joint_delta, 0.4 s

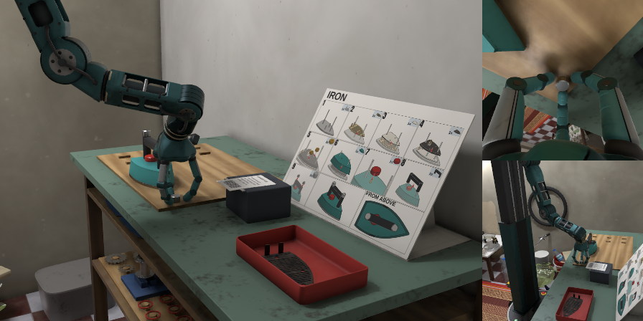R joints 8 13 64 35 -97 61, 414 14 24, 0 0 -100, 32 -95 0, 32, tips 0 -24 152, 22 12 152, -21 12 152. Torso joints 833. Base. Camera 238 -1181 440, 26 93 -26, 96 -27 1

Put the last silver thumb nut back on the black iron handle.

R500500500500500500486t500507500i493496500m507496500 B500500500
